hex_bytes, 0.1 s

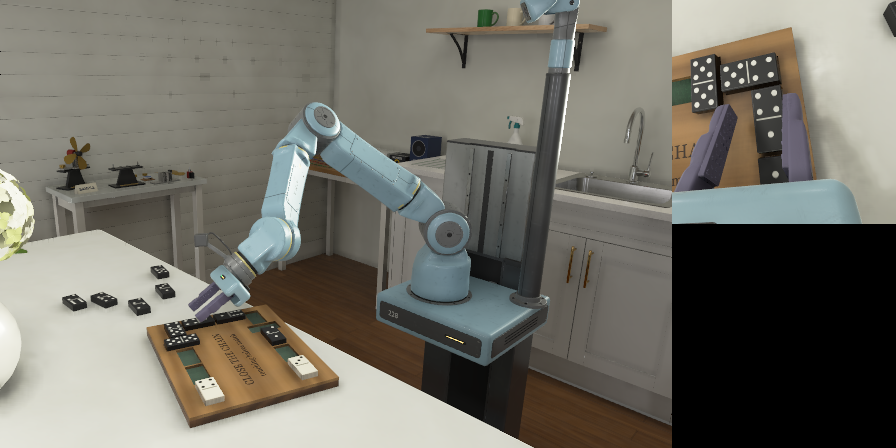R -250 438 953, -72 57 -39, -47 0 88, 40. Base. Camera 488, 1 27 96, 100 -3 0

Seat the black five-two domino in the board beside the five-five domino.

8438AD7DC7518028796B4800800800
